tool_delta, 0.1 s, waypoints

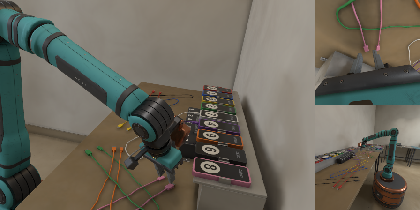R 71 457 602, 26 92 30, -74 0 67, 30. Camera 513, 4 37 93, 100 -10 0

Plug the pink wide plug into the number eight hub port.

R506497522502480502500
